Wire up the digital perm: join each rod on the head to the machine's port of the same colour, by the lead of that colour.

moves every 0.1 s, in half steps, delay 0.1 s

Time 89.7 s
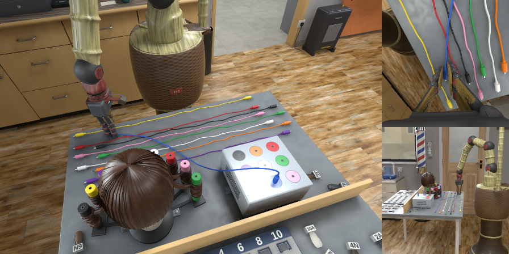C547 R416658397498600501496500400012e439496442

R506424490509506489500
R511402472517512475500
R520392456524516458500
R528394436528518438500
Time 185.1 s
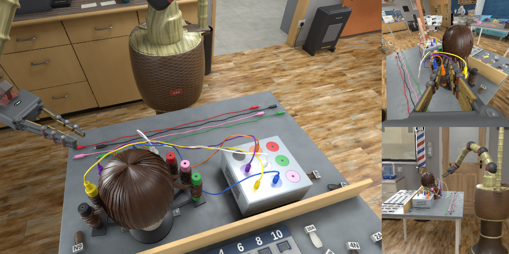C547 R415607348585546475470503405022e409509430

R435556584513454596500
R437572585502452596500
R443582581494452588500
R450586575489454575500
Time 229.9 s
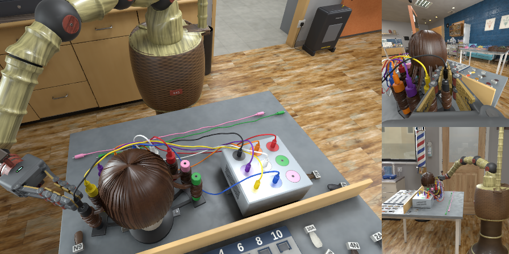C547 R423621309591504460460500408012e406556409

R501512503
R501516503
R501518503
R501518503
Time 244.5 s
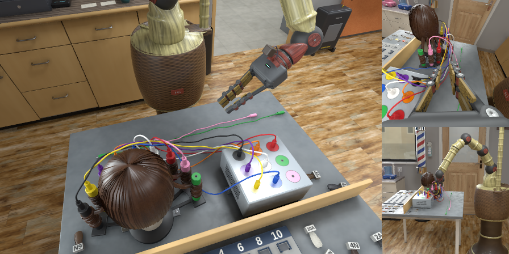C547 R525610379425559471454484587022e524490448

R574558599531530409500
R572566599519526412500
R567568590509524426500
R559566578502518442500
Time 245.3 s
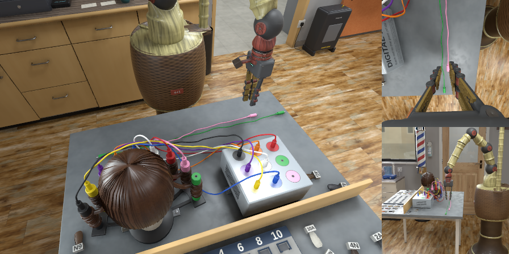C547 R551636413500600500471500596022e510479456

R505520513
R501508507
R498500504
R497498501
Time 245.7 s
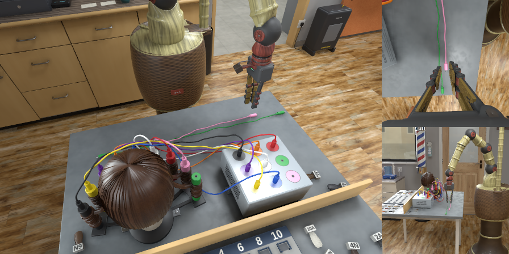C547 R553641416502600501472500596022e513482455

hold
R497498501
hold
R497504503
R499518502501502498500
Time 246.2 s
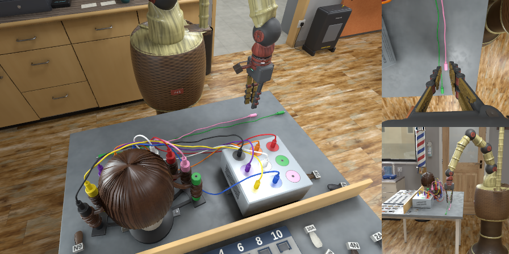C547 R553642416502600501472500596022e513482455

R501536503
R503554503500502500500
R503556503498502499500
R501548503
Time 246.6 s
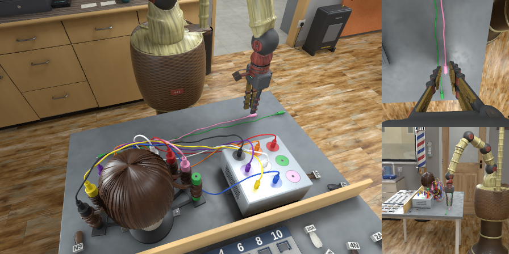C547 R554651417502600501473499596022e517487451

R498532504
R497520501
R500510500500500500478
R497506501
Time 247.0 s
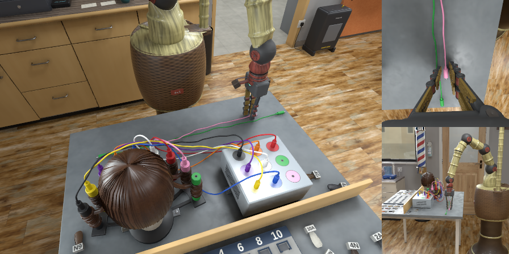C547 R554658417503600501474500597022e520492448

R499502502
hold
hold
hold
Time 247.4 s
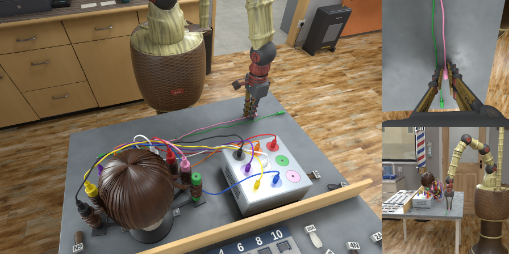C547 R554659417502600501474500597013e521494447

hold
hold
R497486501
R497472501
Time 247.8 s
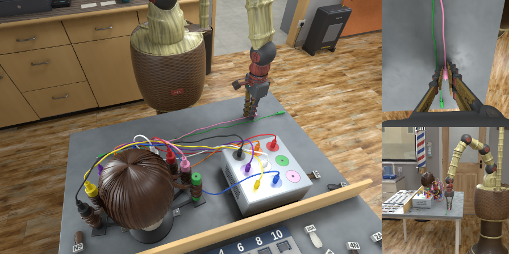C547 R554659417502600501474500597012e521494447

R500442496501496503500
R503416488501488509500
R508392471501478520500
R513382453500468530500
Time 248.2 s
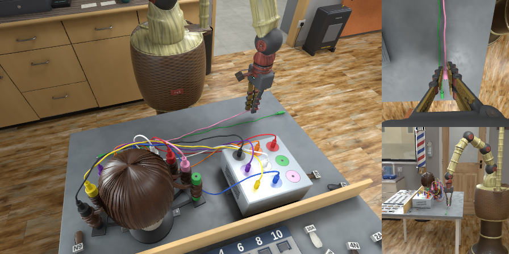C547 R555646415498600501468498595012e517487451

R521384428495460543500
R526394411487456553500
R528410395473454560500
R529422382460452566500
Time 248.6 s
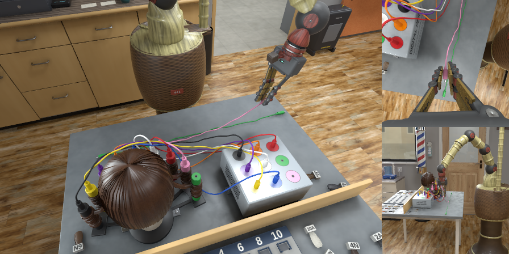C547 R559624399468594492444488582013e521484454

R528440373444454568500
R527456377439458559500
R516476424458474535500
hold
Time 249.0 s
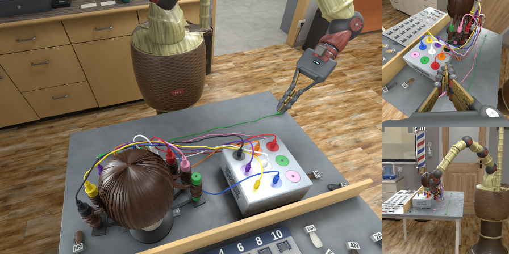C547 R565613374441564450427486567000e537498453

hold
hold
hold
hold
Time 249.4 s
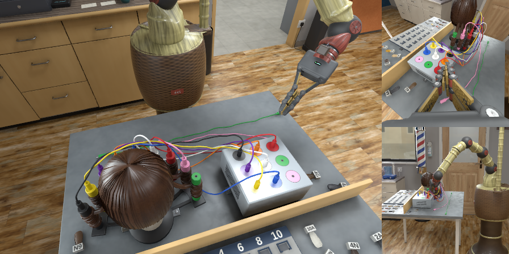C547 R565613373441561447426487566000e539500454

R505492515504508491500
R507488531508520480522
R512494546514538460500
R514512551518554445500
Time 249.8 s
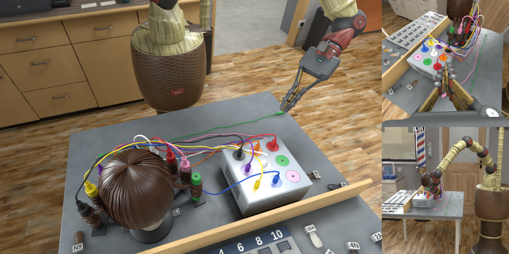C547 R567612377443568454432491573000e538498454

R514534540518568434500
R508556527517578431500
R502568516515582433500
R499572508509584435500
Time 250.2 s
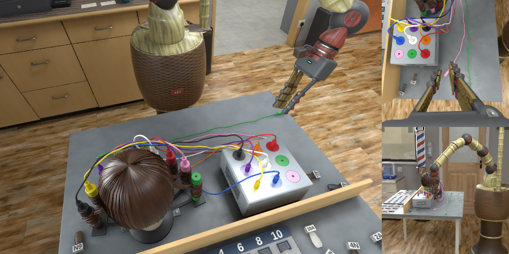C547 R569621385466593487475504597022e529493450

R496572505506576444500
R495568502503562456500
R497556503502542473500
R497542501502524486500
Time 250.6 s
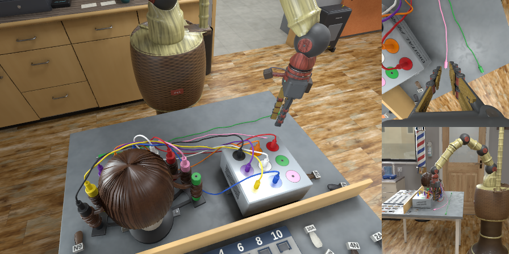C547 R569636386498600499525502597022e520492443

R497524501501510492500
R497508501
hold
R497496501
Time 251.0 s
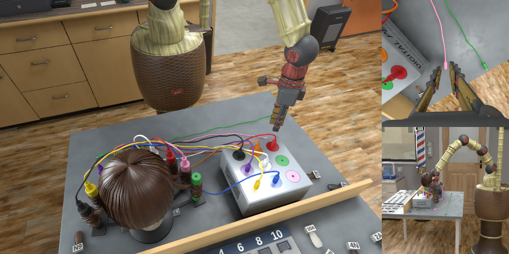C547 R569641386503600500532499595022e519494441

hold
hold
hold
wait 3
R499510502
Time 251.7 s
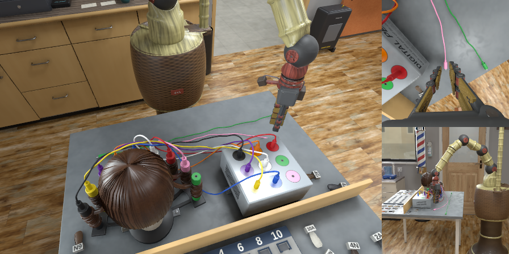C547 R569641386503600500532499595022e519494440

R499526502
R498548504
R497556501498502499500
R497554503
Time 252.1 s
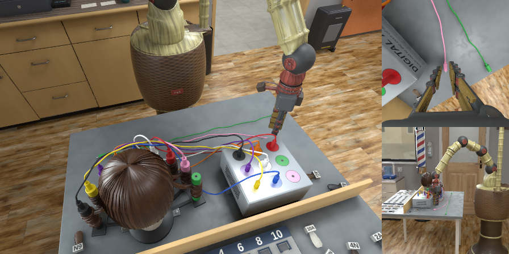C547 R569649386502600500532499595022e521498439

R497542501
R499526502
R499514502498500499478
R499506502
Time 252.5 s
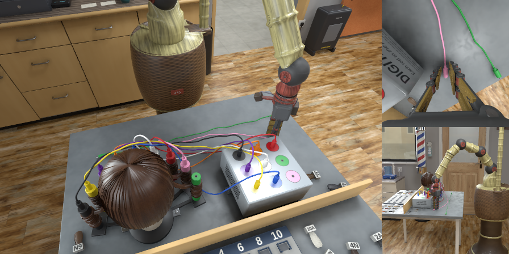C547 R569657386503600499533500595022e524504435

R497504501500500500500
hold
hold
hold
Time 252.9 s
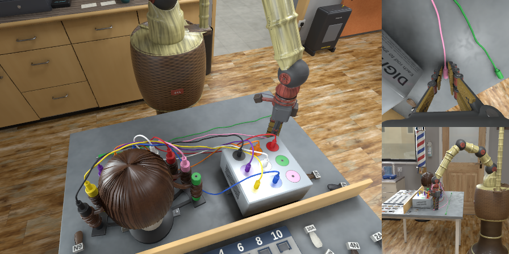C547 R569659386502600499533500595013e525505435

hold
hold
hold
R497486501
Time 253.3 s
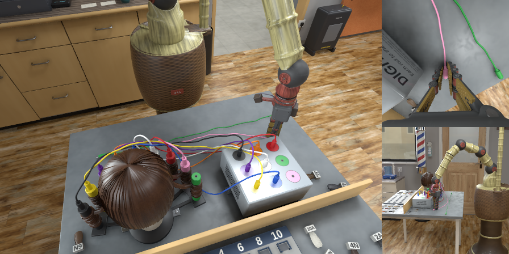C547 R569659386502600499533500595012e525505435

R497472501500498500500
R497444501500492504500
R499418502501484513500
R503388497500470526500
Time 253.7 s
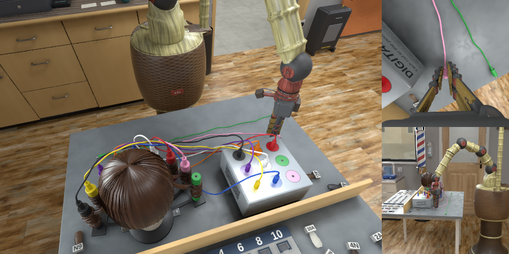C547 R569651386500600499529501596012e523502437

R505372493497456538500
R505366487494444552500
R506368479489436563500
R508376464484434571500
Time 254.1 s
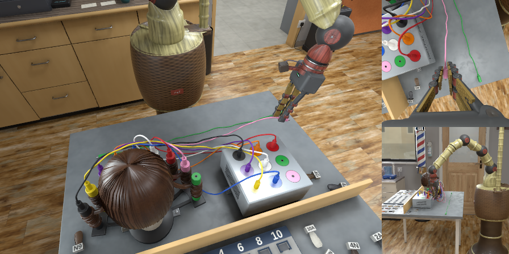C547 R570626384473596493495506600012e526495445

R508388449477436577500
R505416429468440578500
R503446408461442575500
R501490392453446572500
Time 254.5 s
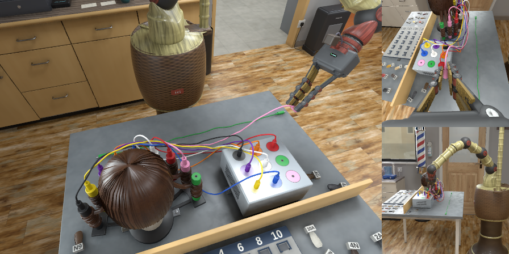C547 R572606371439568459449506586012e538500450

R497524386449452566500
R496556394452458554500
R493568406457464543500
R488568424467474528500
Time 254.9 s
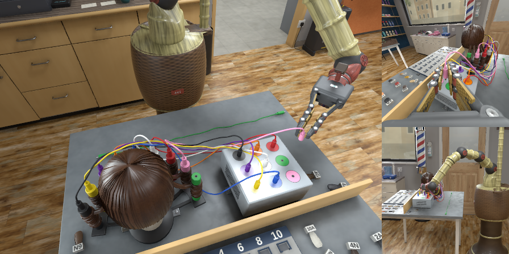C547 R572613348438522425423501564012e549522445

R485562442478484517500
R487544458
R487532473497496503500
R493516486
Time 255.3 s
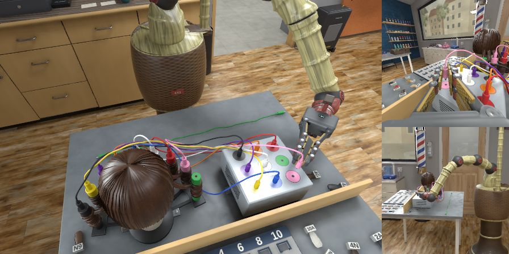C547 R570625336443505418418500557012e552541437

R495508496
R496502500500498500500
hold
R497496501
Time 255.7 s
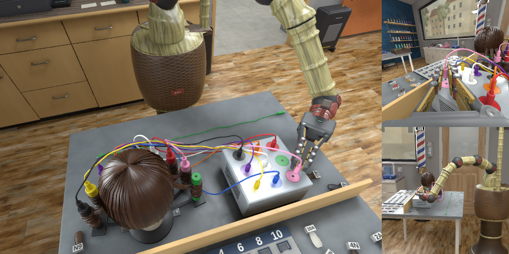C547 R569627335445504417417500555012e551544436

hold
hold
hold
R497502501
R496508500
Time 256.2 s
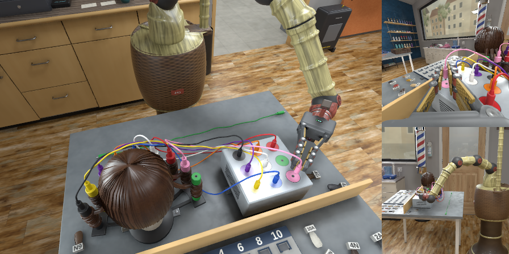C547 R569627335445504417417500556012e551544436

R496512500499500502500
R496512500
R497514501
R497514503
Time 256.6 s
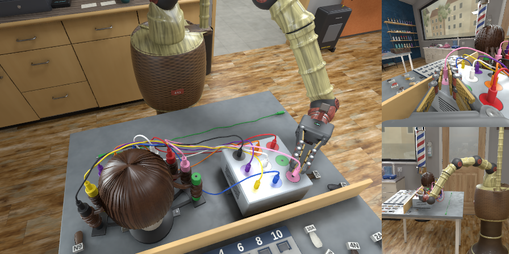C547 R569630335444504417417499556012e552547435

R497514503
R498518499
R498520499
R498520499
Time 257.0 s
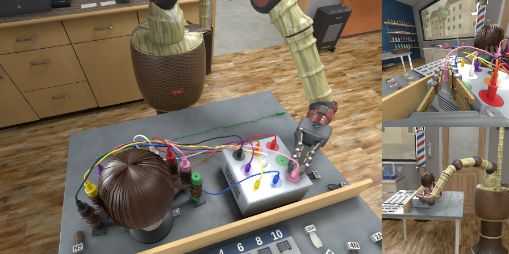C547 R569632335444503417417499556012e552550435

R498514499
hold
hold
R497504501
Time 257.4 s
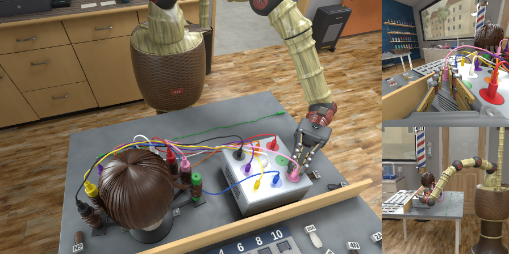C547 R569633335444502417417499556012e552552435

R499498502
R499494502
hold
hold
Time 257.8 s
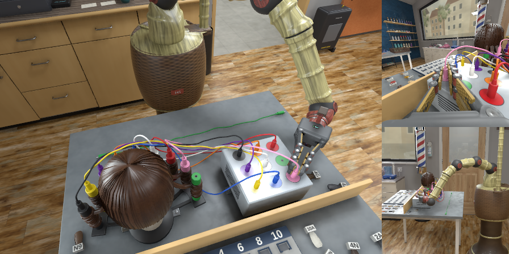C547 R569633335444503417417499556012e552551435

R499494502501498498510
hold
hold
hold
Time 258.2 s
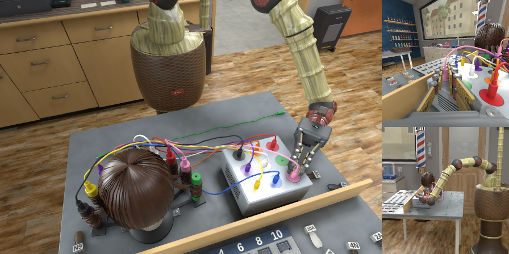C547 R569633335444504417417499556012e552550435

hold
hold
hold
hold
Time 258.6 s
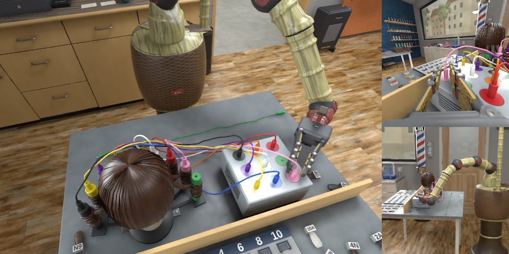C547 R569633335445504417417499555022e552549435

R500494506
R505494515
R512482524503502499500
R516464535506504496500
R519436544515508489500
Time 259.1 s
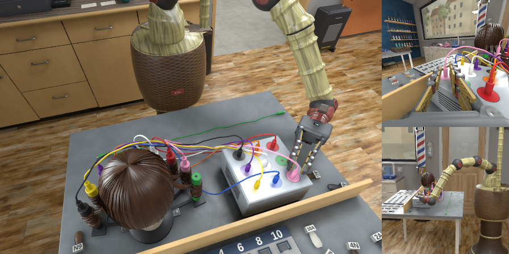C547 R570632338444505417417499556022e553548437

R513414557528514484500
R512410576541522474500
R512428602555528462500
R516458623564532450500
